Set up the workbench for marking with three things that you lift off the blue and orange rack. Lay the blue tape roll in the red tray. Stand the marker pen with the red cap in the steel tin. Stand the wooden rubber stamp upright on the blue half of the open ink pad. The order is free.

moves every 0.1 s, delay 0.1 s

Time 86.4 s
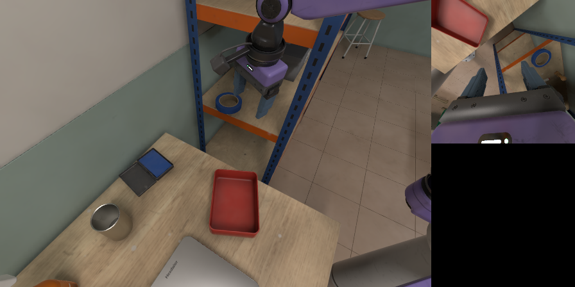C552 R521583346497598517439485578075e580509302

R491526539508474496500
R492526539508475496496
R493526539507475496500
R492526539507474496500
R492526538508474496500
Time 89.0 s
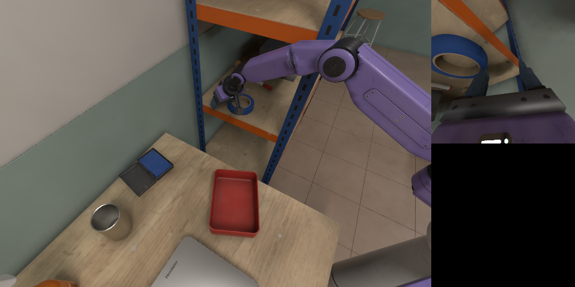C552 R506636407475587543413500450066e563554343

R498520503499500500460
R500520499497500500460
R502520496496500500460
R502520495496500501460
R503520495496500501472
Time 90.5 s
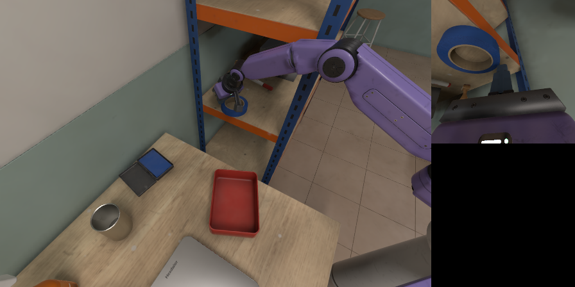C552 R506633409475587543414500449000e563552342

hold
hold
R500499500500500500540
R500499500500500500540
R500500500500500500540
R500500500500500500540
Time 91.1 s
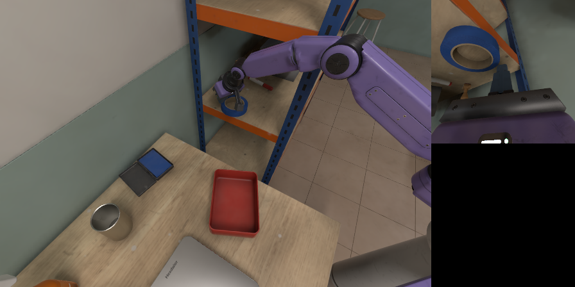C552 R506632408475587543414500450005e563551342

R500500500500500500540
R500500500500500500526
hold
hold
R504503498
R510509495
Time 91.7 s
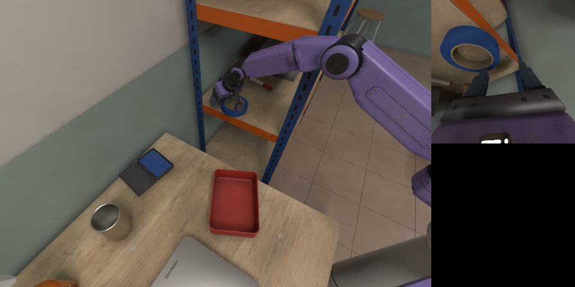C552 R506632408475587543414500450066e563551342

R512514494
R509517496
R505517498
R503515500
R501510500
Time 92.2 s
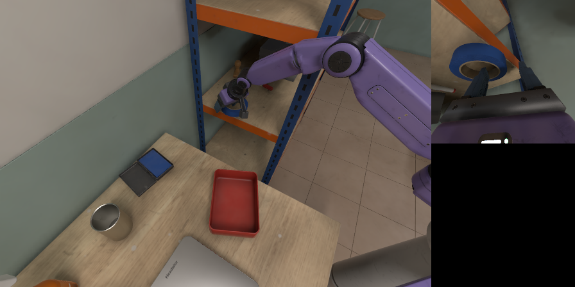C552 R510639406475587543414500450066e564551343

hold
hold
R500500500500500500460
R500500500500500500460
R500500500500500500460
hold
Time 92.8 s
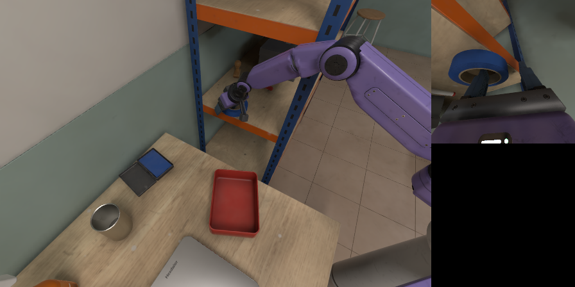C552 R511641406475587543414500449066e564552343

R500500500500500500460
R500500500500500500474
hold
hold
hold
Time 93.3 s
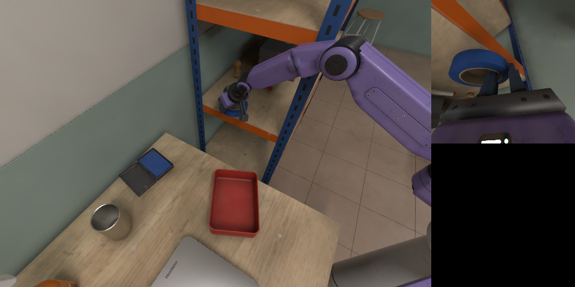C552 R511641406475587543414500449021e564552343

hold
R500498500
R500489500
R500478499
R501476497
R502481496
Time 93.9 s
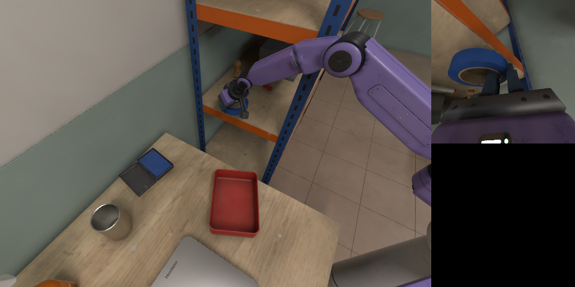C552 R511638406475587543414500450020e565549342

R502489498
hold
hold
hold
R499493490499496499500
R499487479499492498500
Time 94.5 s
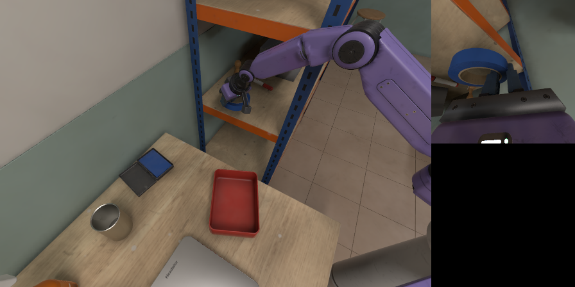C552 R511631405475587543414500449020e566545341

R499483464498488498500
R499482451496485497500
R498482444495484497500
R498484440496484498500
R500486438496484499500
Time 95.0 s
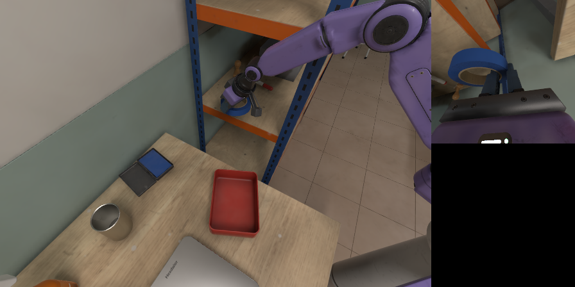C552 R510623384470590532428500431020e570531332

R501488437496485499500
R502490438496485500500
R503492438497485500500
R506495438497486499500
R507497437497487499500
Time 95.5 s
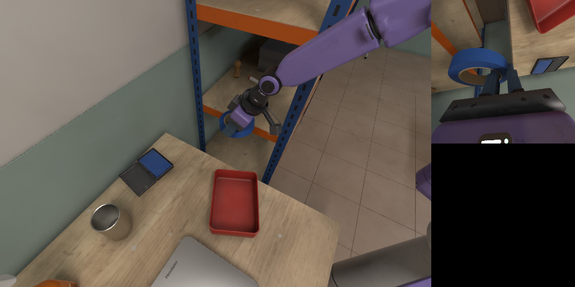C552 R511616350463591517450496413020e576519317

R509500437498487500500
R510503439500487501500
R511507440501487502500
R512510443502488504500
R512511451503489505500
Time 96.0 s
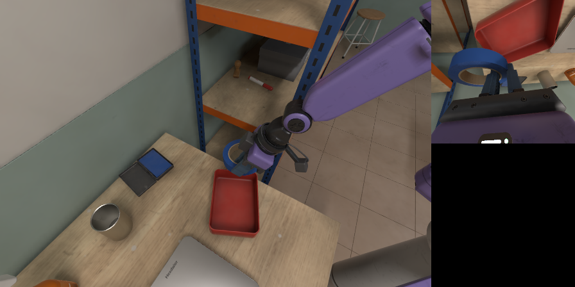C552 R516617316459591506473494404020e581512304

R510511461504490505500
R506509473504492505500
R503506484503494503500
R501503493502496501500
hold
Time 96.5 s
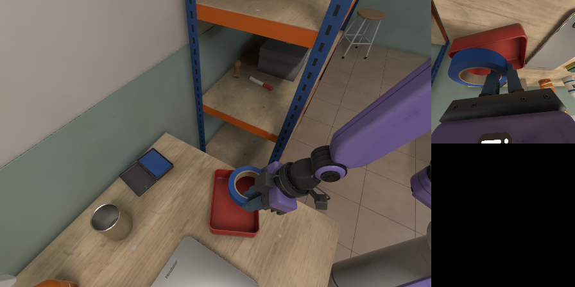C552 R521622297451587504489499401020e577512294

hold
hold
R489503501
R479508501
R479517501
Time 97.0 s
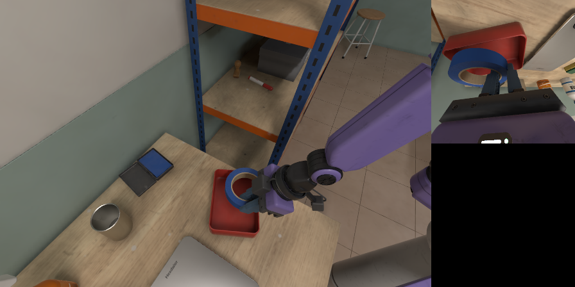C552 R517624297451587504491500400020e576513294

R485523501
R492525501e473518500
R498525501
R501522500
R500518500
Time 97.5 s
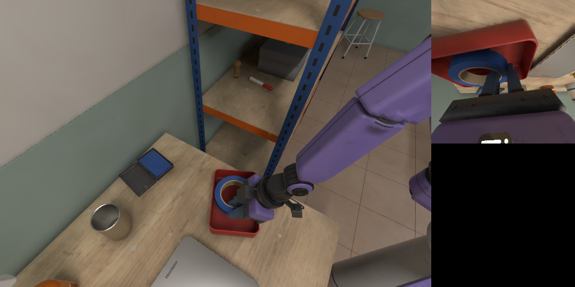C552 R512637298451587504491500400020e562522294

R500515500
R500512500500500500526
hold
R500501500
hold
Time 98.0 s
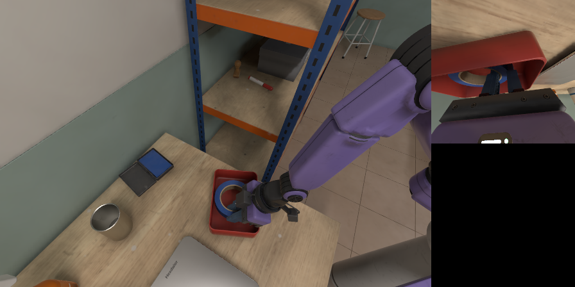C552 R512642297450587504491500400021e556527295

hold
hold
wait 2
R501487500
R502473500
R504465500
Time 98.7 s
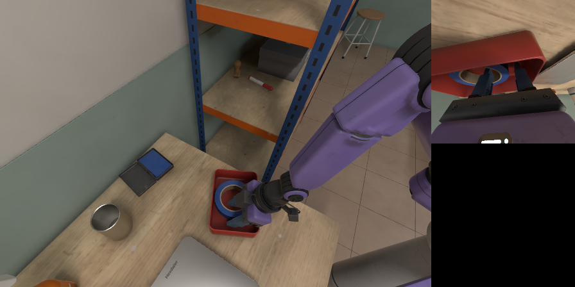C552 R512640297450587504491500400046e558526294

R508463501
R515467507502496497500
R523473516504492493500
R531476526506489490500
R537476533508487490503
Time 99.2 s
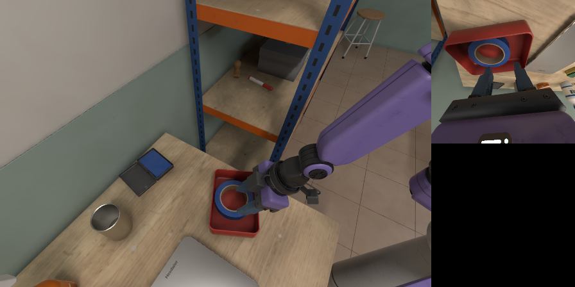C552 R519622301455589504497503400046e576512296

R541479537510485491500
R542484539511484491504
R542488540512483492500
R543491541512483493500
R544494540512482492500
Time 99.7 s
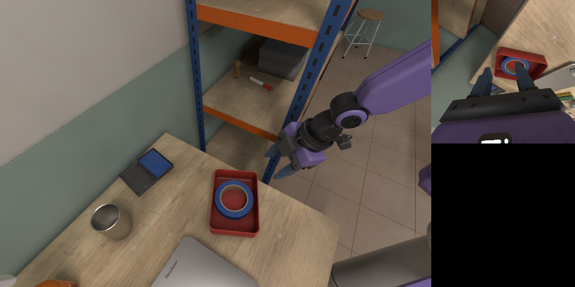C552 R541612321468594511527520406050e600506303

R544495540512481491500
R545497540512481490503
R545499540512480490500
R545501540511480489500
R544502540511480489500
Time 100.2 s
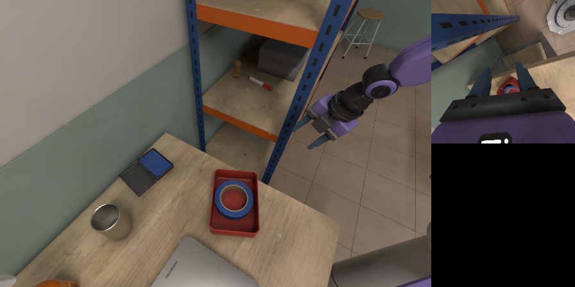C552 R563610340477595521558531425053e616504307

R541504542511479490500
R536506543511478491500
R529508545511477493503
R521510546511478496500
R514511543510480498500
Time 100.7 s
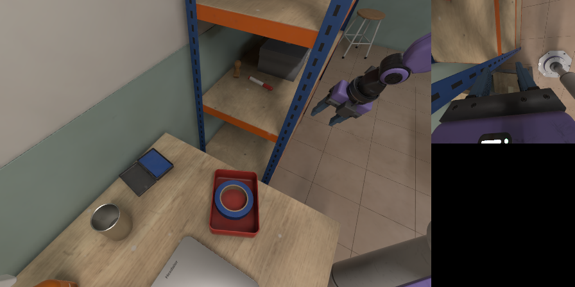C552 R586613366483593534589529466053e623506316

R507510538509483499500
R501508533508486499500
R498506530508487500500e504513520
R495507533509487501500e507518520
R492509537511485501500e504521523
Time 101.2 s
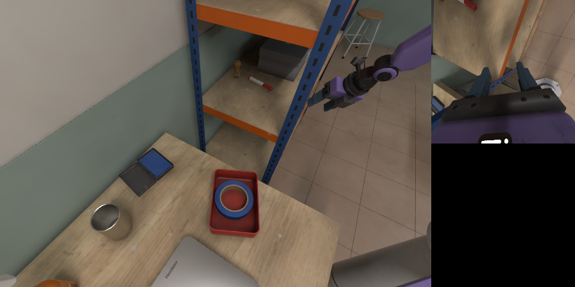C552 R590618386473587542596529500056e625513329

R489511542514483501500e500524527
R487512547516482501500
R484511548518481500500
R483510547519481499500
R482510544519483499500
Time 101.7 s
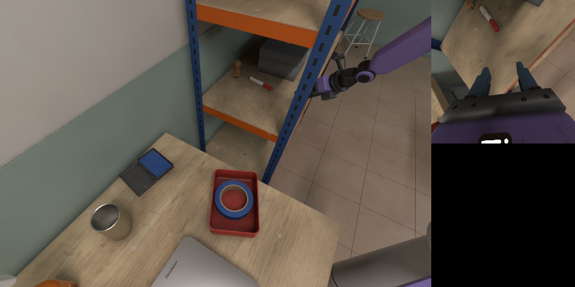C552 R585624406459576550590526534056e625527345

R482510541519484499500
R484509534517486499500
R485508527515488499500
R488506519511492500500
R491504512508495500500
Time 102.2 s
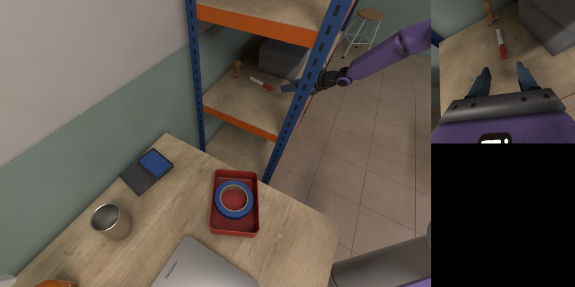C552 R575630429443557559574505567056e623544357

R496502507504497500500
hold
R500500500
hold
R499500500
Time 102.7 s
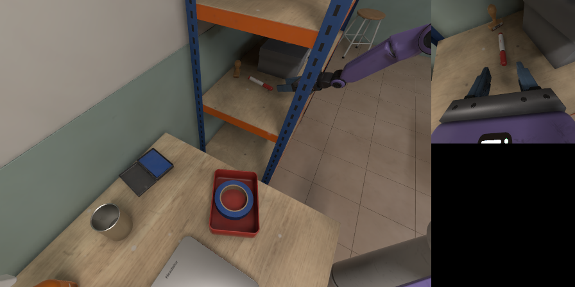C552 R573631432440553559570500571056e623548359

R495505505
R489511512
R485513515
R485513516
R485512514
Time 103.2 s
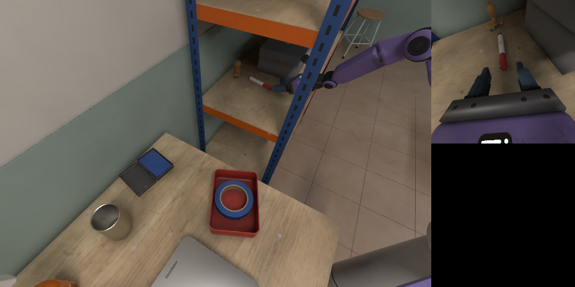C552 R568636438440553559570500571056e620554362

R487511512
R490509511
R492508509
R495505505
hold
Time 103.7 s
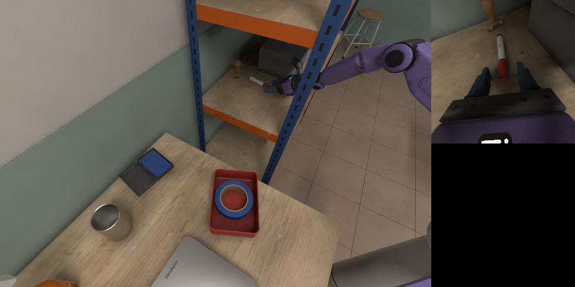C552 R562641443440553559570500571056e615563365

hold
R500500500500500500460
R500500500500500500460
R500500500500500500460
hold
R500500500500500500460
R500500500500500500490
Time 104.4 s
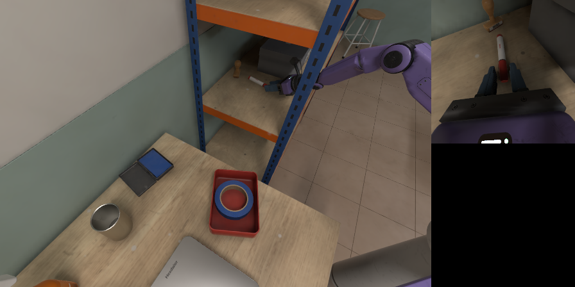C552 R562641444440553559570500571031e614563365

R500500500500500500490
R501493499500500500490
R503485497
R506481494
R509481490
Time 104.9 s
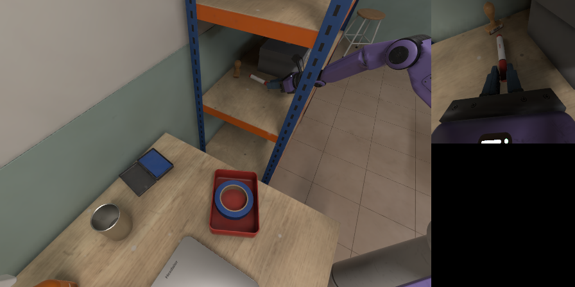C552 R563637443440553559570500571019e615560365

R511485489
R509491491
R506496495
R502498498
hold
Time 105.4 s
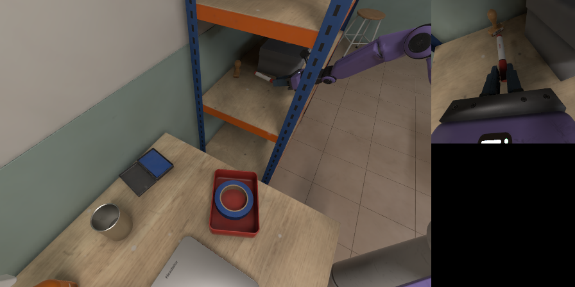C552 R567631438440553559570500571019e619552362

hold
R499500503502497496500
R499499508504494491500
R497499515507492487500
R494500520510493483500
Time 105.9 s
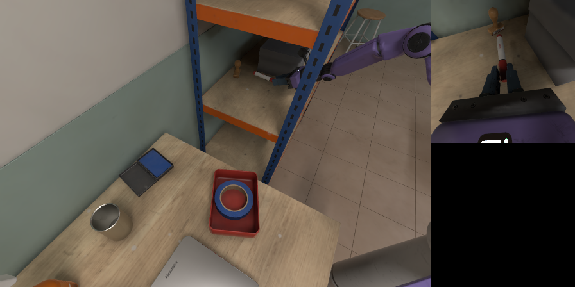C552 R567631441441556558565491575019e618552362

R493500523513496481500
R493500524514499480500
R493501523512503479500
R491500520511506480500
R493500516511507483500e485528493
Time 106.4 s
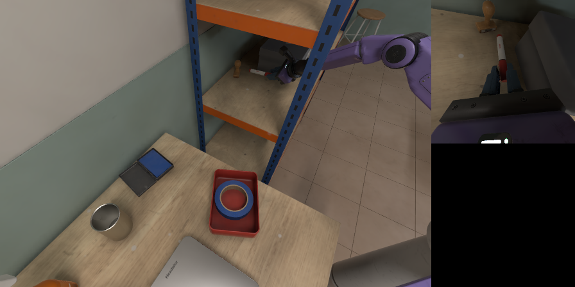C552 R563631453462561570552452570019e611559363

R496500514511505488500e490529494
R496501513512499493500e500532496
R498505510511493497500
R498504506508492500500
R498503503504493501500
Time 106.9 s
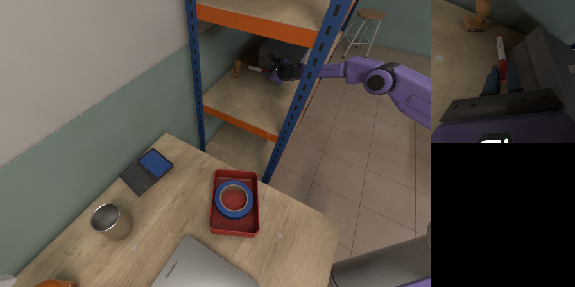C552 R561633460471550581543431558019e608575360

R498501501502495501500
hold
R500500499500500500500
hold
hold
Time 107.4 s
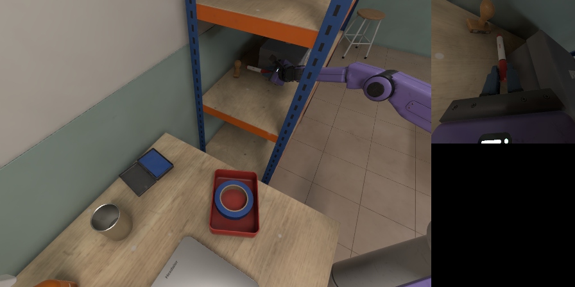C552 R560633460466548581540430559019e611580360

R493503507
R485506512
R482507513
R485506512
R487506510
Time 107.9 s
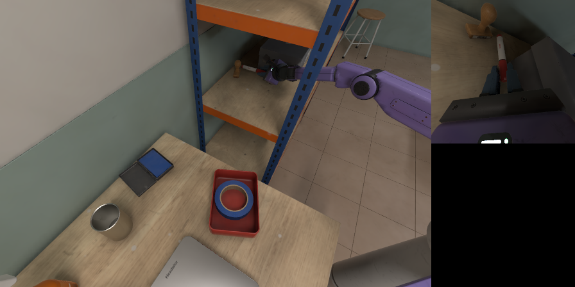C552 R555635465466548581540430559019e605582363

R488504508
R490502504
R490501499500499500500
R492501497500496500500
R493501496500493500500
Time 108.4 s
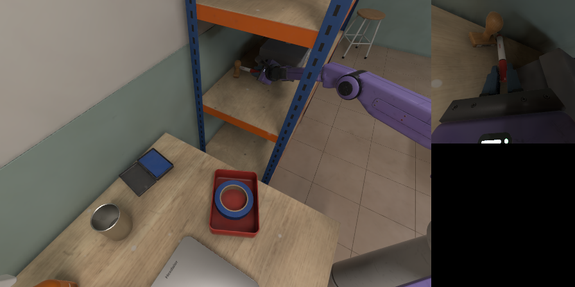C552 R548637467465548580540430559019e596584365

R495500496500489500500
R494499494500486500500
R489499490500484500500e508500503
R483500485500483500500
R483501482500482500500
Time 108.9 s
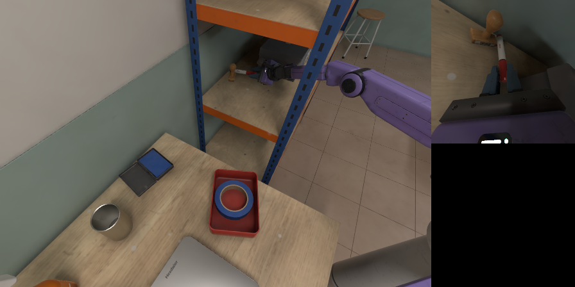C552 R544637464449548571526430566019e599583367

R482500478500480500500
R484500476500479500500
R488500475500479500500
R492500477500482500500
R494500480500485500500
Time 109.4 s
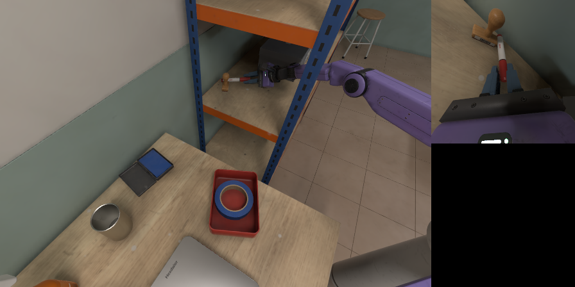C552 R535637451425548545497430571019e601583367

R494500480500487500500
R496499483499489500500
R504497492499492500500
R513496502500495500500
R516496508
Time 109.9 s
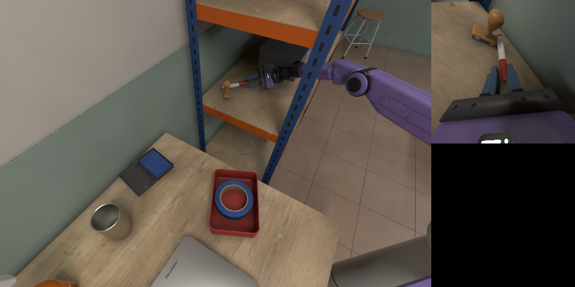C552 R534637443418549529484430570019e604583368

R514496508
R509497506
hold
hold
hold
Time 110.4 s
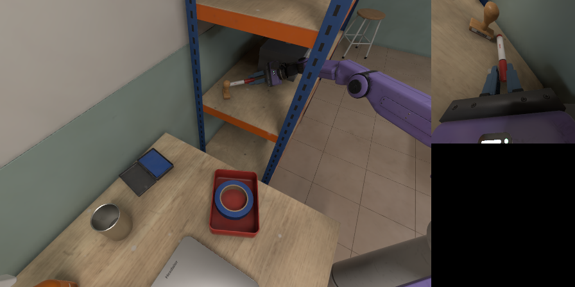C552 R540635446417548528482430569019e606586369

R505499500495503502500
R510498499490508504500
R516496496485512505500
R520496492482515505500
R524495488481518506500
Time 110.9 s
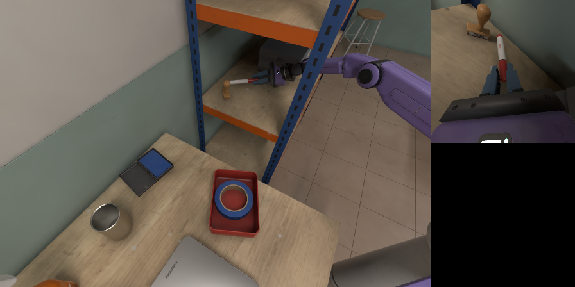C552 R545634445418548531497442582019e609578370

R525495484482519506500
R526495481482519505500
R527495479482519505500
R528495476482520505500
R529495473483521504500
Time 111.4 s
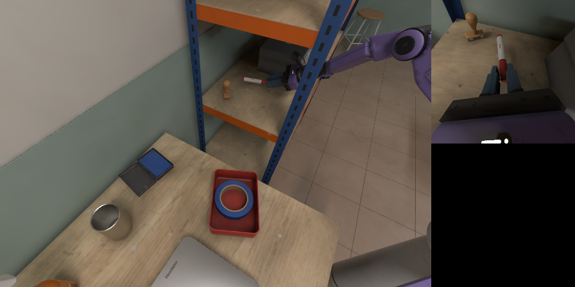C552 R560631435426552543534474590019e616556366

R529495471484521503500
R529494469484521503500
R529494467484522503500
R530494465485522503500
R529493464485522502500
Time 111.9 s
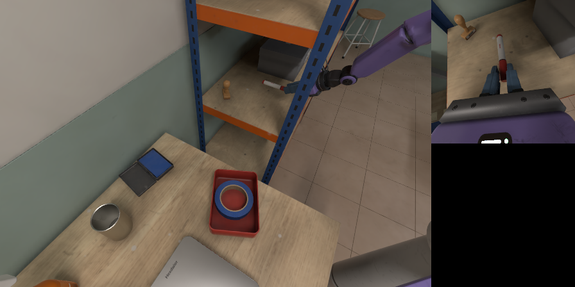C552 R576627418443563553569503572019e621536356

R528493462485523501500
R527492459485523500500
R525491456484522500500
R520491454483521499500
R516490453482521498500
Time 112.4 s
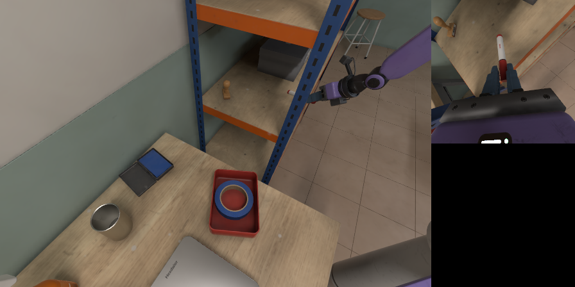C552 R591622396465577553592519533019e624519340

R510487451481519498500
R502486448480518498500
R492485446478517498500
R483484445478516499500
R475484447479515501500
